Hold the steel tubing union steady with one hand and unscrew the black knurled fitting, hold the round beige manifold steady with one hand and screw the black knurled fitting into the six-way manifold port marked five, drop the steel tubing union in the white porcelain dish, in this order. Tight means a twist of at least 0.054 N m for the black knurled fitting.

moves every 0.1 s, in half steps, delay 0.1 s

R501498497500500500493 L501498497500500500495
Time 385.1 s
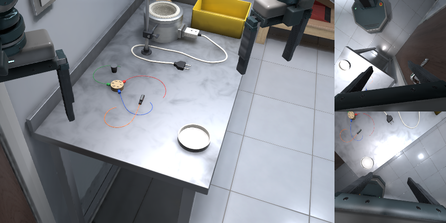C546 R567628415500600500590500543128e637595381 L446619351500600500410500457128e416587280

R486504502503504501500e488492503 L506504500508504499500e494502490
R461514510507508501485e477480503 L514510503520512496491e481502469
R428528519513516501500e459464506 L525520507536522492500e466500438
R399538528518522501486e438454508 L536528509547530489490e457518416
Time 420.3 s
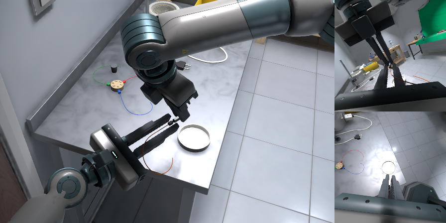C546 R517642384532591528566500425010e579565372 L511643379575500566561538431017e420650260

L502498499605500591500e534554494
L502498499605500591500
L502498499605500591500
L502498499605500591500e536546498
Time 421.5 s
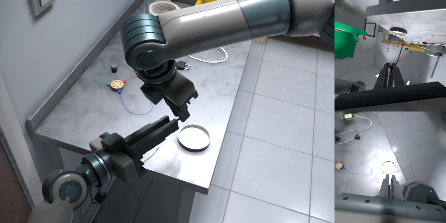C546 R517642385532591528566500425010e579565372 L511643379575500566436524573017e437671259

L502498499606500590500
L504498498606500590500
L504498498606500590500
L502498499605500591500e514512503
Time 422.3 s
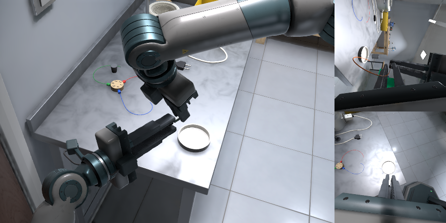C546 R517642385532591528566500425010e579566372 L511643379575500566492401510017e443677260

L504498498570500560500
hold
L502498499513500510500
hold
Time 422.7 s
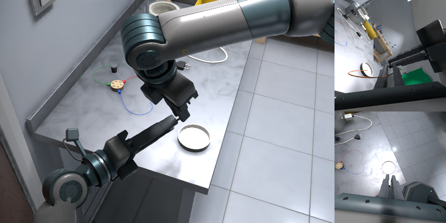C546 R517642385532591528566500425010e579566372 L511643380575500566524407473017e445678260

hold
hold
L503498497500500500483
hold
hold
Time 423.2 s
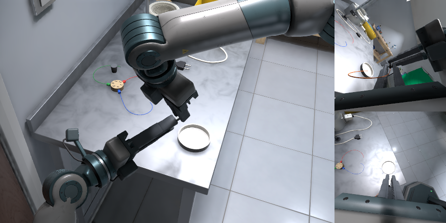C546 R517642385532591528566500425010e579566372 L511643379575500566524407472008e445679260

hold
L502498499491500495500
L502498499461500468500
L502496499429500438500e487490501
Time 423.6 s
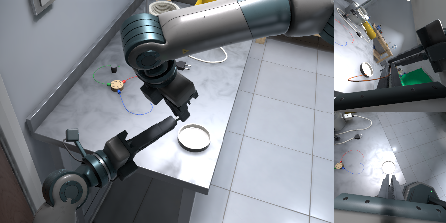C546 R517642385532591528566500425010e579566372 L511643379575500566522406475007e445679260

L502498499406500418500
L502498499397500413500
L502498499396500411500
L502498499396500411500
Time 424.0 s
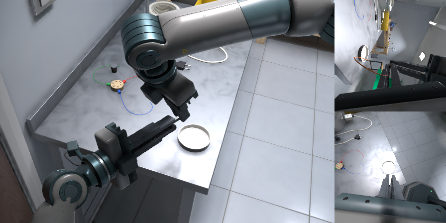C546 R517642385532591528566500425010e579566372 L511643380575500566475407528007e443677259

L504498498394500410500
L502498499394500410500
L502498499394500410500e479480502
L502498499396500411500
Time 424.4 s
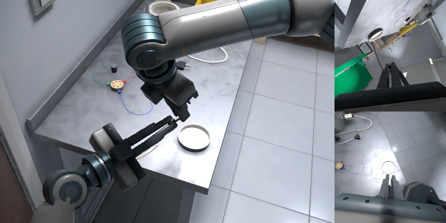C546 R517642385532591528566500425010e579566372 L511643380575500566436476573007e440674259

L502498499395500409500
L504498498395500409500
L504498498394500410500e476474504
L504498498394502410500
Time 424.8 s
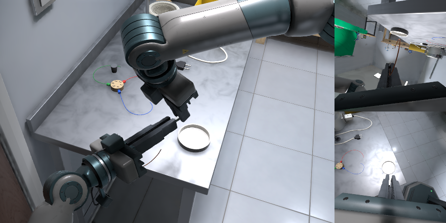C546 R517642385532591528566500425010e579566372 L511643380575499566442547566007e437672259

L504498498395502409500
L504498498396500411500e472468505
L502498499396500411500
L502496499394502410500
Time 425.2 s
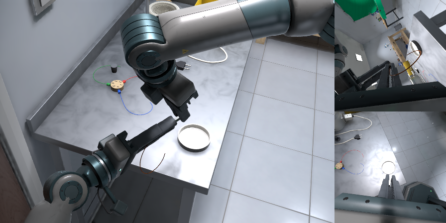C546 R517642385532591528566500425010e579566372 L511643379575500567491599511007e431666258

L504496498394502410500e471460508
L504498498395500409500
L504498498395500409500e469452508
L504498498395500409500
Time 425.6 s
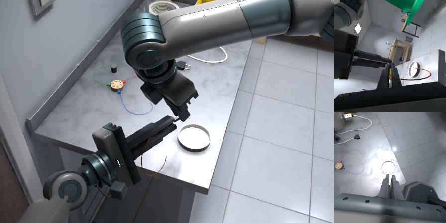C546 R517642385532591528566500425010e579565372 L511643379575500567543576452007e425658259

L504498498396502411500
L504498498396502411500
L504498498395500409500
L504496498403500417500
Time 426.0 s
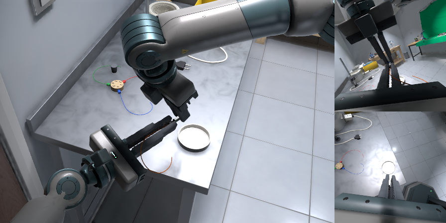C546 R517642385532590528566500425010e579565372 L511643379575500566566514426007e421652260

L504496498433500443500
hold
hold
hold
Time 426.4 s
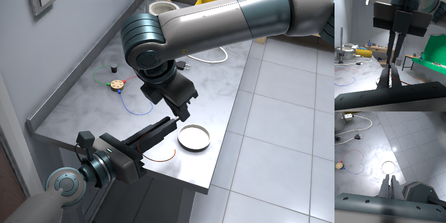C546 R517642384532591528566500425010e579565372 L511643379575500566562466430007e418646261

L504498500500500500500
L504498500500500500515
L504498498500500500510
hold
hold
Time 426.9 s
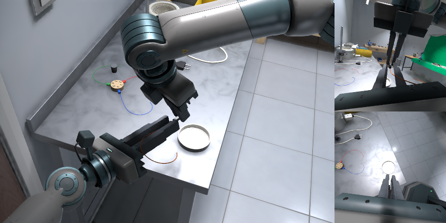C546 R517642384532591528566500425010e579565372 L511643379575500566562465430018e418646261

hold
hold
hold
L502500499521500519500
L502500499557500548500
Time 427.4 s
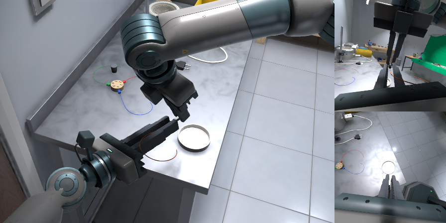C546 R517642384532591528566500425010e579565372 L511643379575500566562466430017e418646261

L502498499584500573500e522542495
L502498499600500586500
L502496499605500591500
L504498498605500591500e533554495
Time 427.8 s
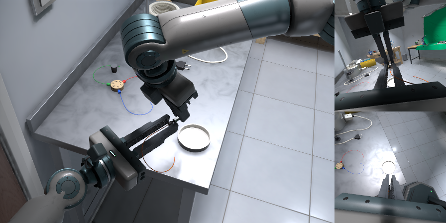C546 R517642384532591528566500425010e579565372 L511643379575500566565520427017e421651260

L502498499605500591500
L504498498605500591500
L502498499604500589500
L502498499604500589500e534542499
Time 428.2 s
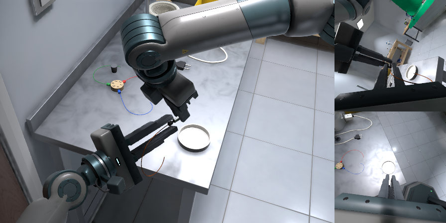C546 R517642385532591528566500425010e579566372 L511643379575500566533586462017e427660259

L502498499605500591500
L504498498605500591500
L504498498606500590500
L504498498606500590500e529528501
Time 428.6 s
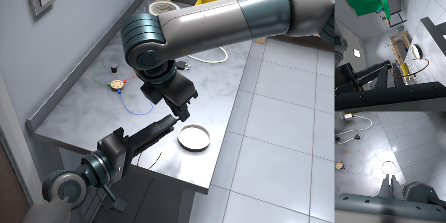C546 R517642385532591528566500425010e579566372 L511643379575500566474592530017e434669259

L502500499605500591500
L502498499605498591500
L502498499605498591500
L504498498605500591500
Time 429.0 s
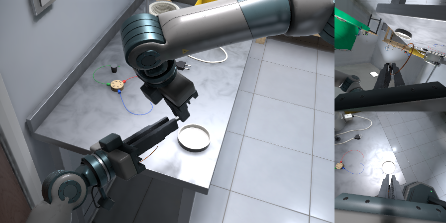C546 R517642385532591528566500425010e579565372 L511643379575500566440542568017e437672259

L502498499605500591500
L504498498605500591500
L504498498606500590500
L502498499606500590500
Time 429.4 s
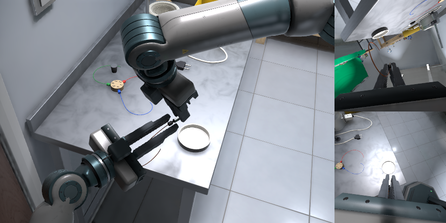C546 R517642385532591528566500425010e579565372 L511643379575500566442451566017e441676259

L502498499605500591500e513510505
L502498499605500591500
L502498499605500591500
L502498499606500590500
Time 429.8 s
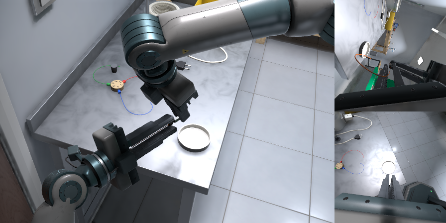C546 R517642385532591528566500425010e579566372 L511643379575500566486402517017e444678260

L504498498584500572500
L504498498550500542500
hold
hold
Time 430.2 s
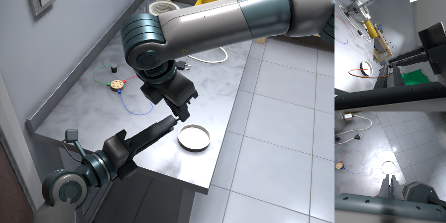C546 R517642385532591528566500425010e579566372 L511643379575500566523406474017e445679260

hold
hold
L502498499500500500483
hold
hold
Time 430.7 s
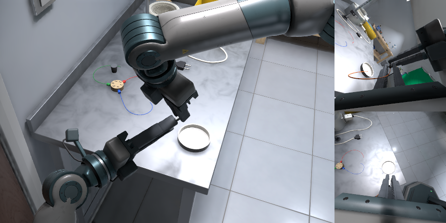C546 R517642385532591528566500425010e579566372 L511643379575500566524407472012e445679260

hold
L501498497491500493500
L501498497460500467500
L501498497429500438500
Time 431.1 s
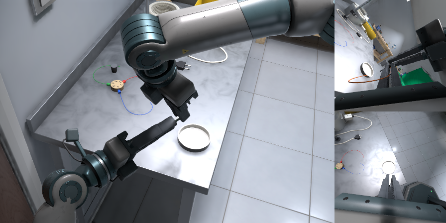C546 R517642385532591528566500425010e579566372 L511643379575500566523406473007e445679260

L502498499406500420500e487488499
L502498499399500412500
L502498499396500411500
L502498499394500412500
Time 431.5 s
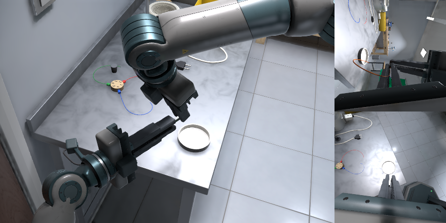C546 R517642385532591528566500425010e579565372 L511643379575500566481404521007e444677259

L502498499394500412500
L502498499394500410500
L502498499394500410500
L502498499394500410500e477480501
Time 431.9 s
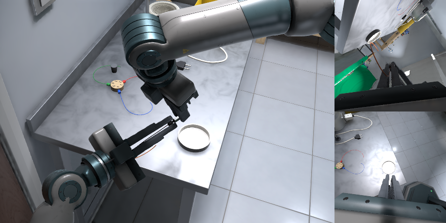C546 R517642385532591528566500425010e579565372 L511643379575499566441456568007e441676259

L502498499394500412500
L502498499394500412500
L504498498394500412500
L504498498394500410500
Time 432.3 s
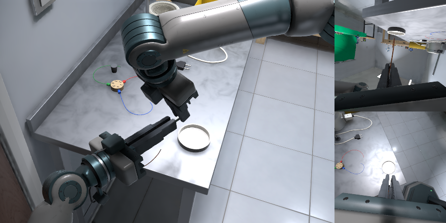C546 R517642385532591528566500425010e579566372 L511643379575499566442547566007e436671259

L504498498394500410500
L504498498395500409500e473470503
L502498499396500411500
L502498499396502411500
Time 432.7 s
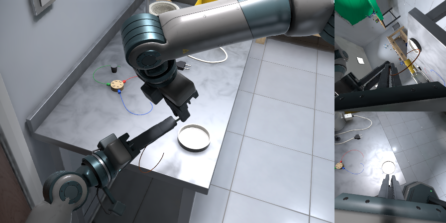C546 R517642385532591528566500425010e579565372 L511643379575499567485597518007e432667258

L504498498394502410500
L504498498394500410500
L504498498394500410500e466454507
L504498498396500411500
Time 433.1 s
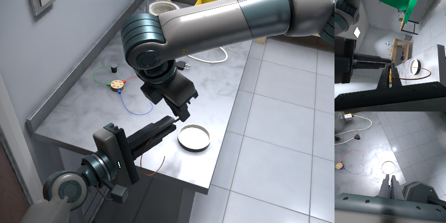C546 R517642385532591528566500425010e579566372 L511643379575500567537583458007e426660259

L504498498395502409500
L504498498395502409500
L504498498394502410500
R501498497500500500500 L504498498404500419500e475448513
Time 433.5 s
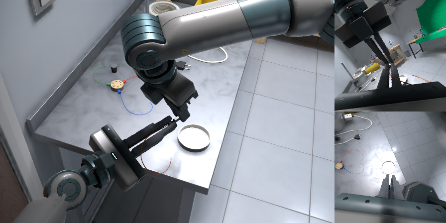C546 R517642385532590528566500425010e579566372 L511643379575499566565524427007e422654260

L504498498434500445500
L504498498467500472500
hold
hold
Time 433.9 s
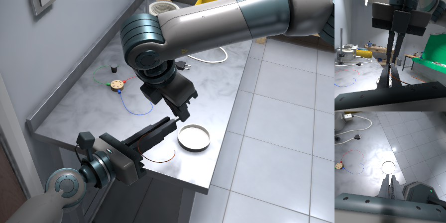C546 R517642384532590528566500425010e579565372 L511643379575500566563467429007e419647261

hold
L504498500500500500515
L504498500500500500510
hold
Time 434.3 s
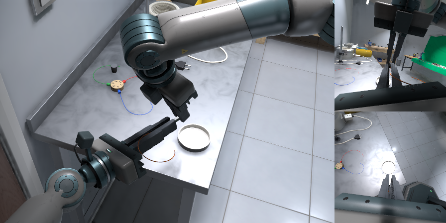C546 R517642384532590528566500425010e579565372 L511643379575500566562465430022e419647261

L502498499
hold
L501498497
L501498497508500508500
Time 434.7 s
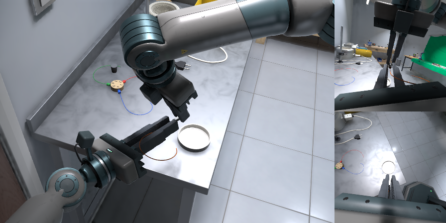C546 R517642384532590528566500425010e579565372 L511643379575500566562465430017e419647261

L501498497538500534500
L502498499572500564500
L504498498594500582500
L502498499604500589500e533554495
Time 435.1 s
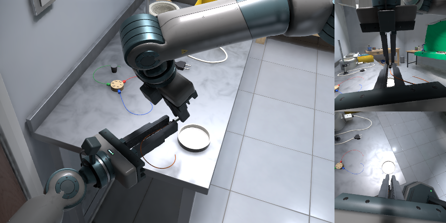C546 R517642384532590528566500425010e579565372 L511643379575500566566500425017e420649260

L504498498604500589500
L502498499605500591500
L502498499605500591500
L502498499605500591500
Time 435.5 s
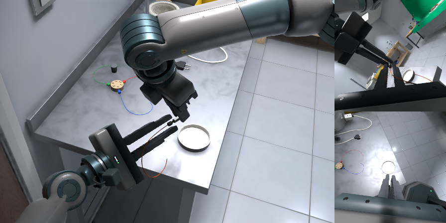C546 R517642384532590528566500425010e579565372 L511643379575500566545574449017e425658259

L504500498605500591500e535544501
L504498498605500591500
L504498498605500591500
L502498499605500591500
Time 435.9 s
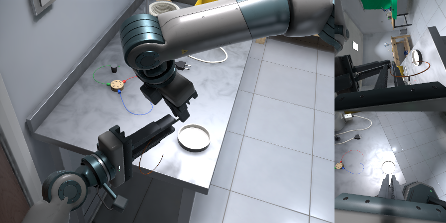C546 R517642384532590528566500425010e579566371 L511643379575500566493600507017e431666258

L502498499606500590500
L502498499606500590500e528524504
L502498499605500591500
L504498498605500591500
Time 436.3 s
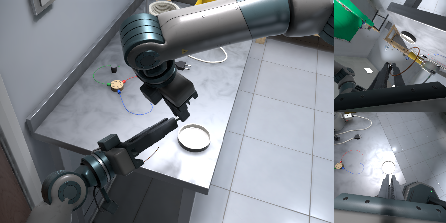C546 R517642384532590528566500425010e579566371 L511643379575500566447559561017e436672258

L504498498605500591500
L504498498605500591500
L502498499606500590500
L502498499606500590500
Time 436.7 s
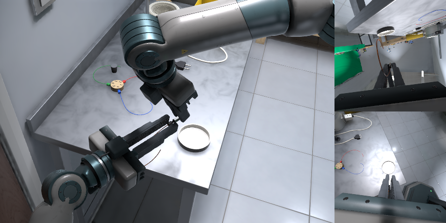C546 R517642384532590528566500425010e579566371 L511643379575500566436480574017e440675259

L502498499606500590500e515512505
L504498498605498591500
L502498499605498591500
L502498499605500591500
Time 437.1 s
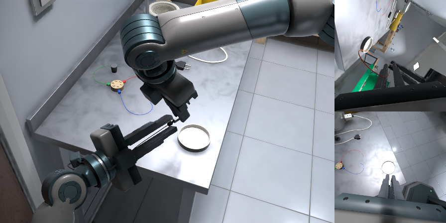C546 R517642384532590528566500425010e579566371 L511643379575500566467414538017e443677259

L502498499605500591500
L502498499597500583500
L504498498567500557500
hold
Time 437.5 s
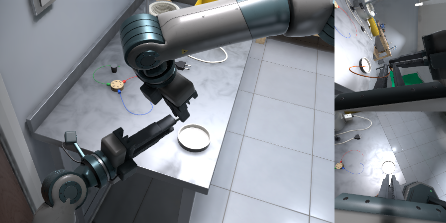C546 R517642384532590528566500425010e579566371 L511643379575500566521405477017e445679259

hold
hold
hold
L502498499500500500483
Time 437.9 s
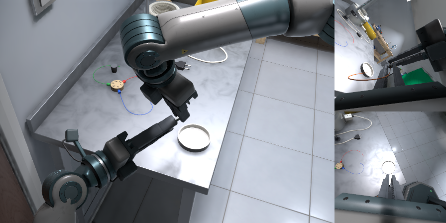C546 R517642384532590528566500425010e579566371 L511643379575500566524407473017e445679259

hold
hold
hold
L502498499493500494500
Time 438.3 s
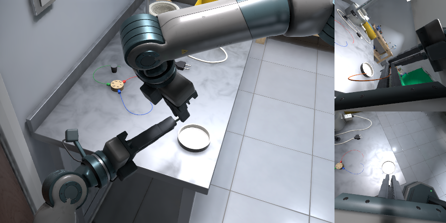C546 R517642384532590528566500425010e579566371 L511643379575500566524407472007e446679259

L502498499463500468500
L502498499429500438500
L501498497406500420500
L501498497397500413500e485486500
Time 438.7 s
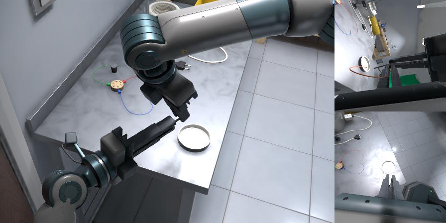C546 R517642384532590528566500425010e579566371 L511643379575500566502400498007e445679259

L502498499396500411500
L502498499394500410500
L502498499394500410500
L502498499394500410500
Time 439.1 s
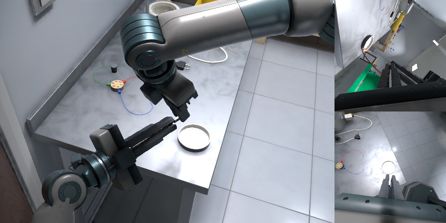C546 R517642384532591528566500425010e579565372 L511643379575500566452431554007e443677259

L502498499394500412500
L502498499394500412500e478482500
L502498499394500412500
L502498499394500410500
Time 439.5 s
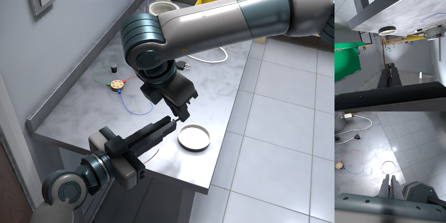C546 R517642384532591528566500425010e579566372 L511643379575500566434507575007e440675259

L502498499394500410500
L502498499394500410500e477476501
L502498499394500412500
L502498499394500412500
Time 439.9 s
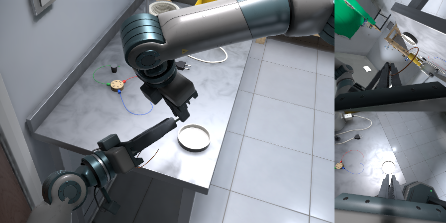C546 R517642384532591528566500425010e579565372 L511643379575500566465585540007e435670258

L504500498396500411500
L504498498395500409500e471468503
L504498498394500410500
R502498499 L502498499394500410500
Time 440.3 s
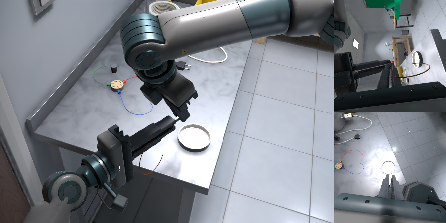C546 R517642384532590528566500425010e579566372 L511643379575499566512598488007e432667258

L502498499394500412500
L502498499394500412500
L504498498394500412500
L504498498394500410500e470450510
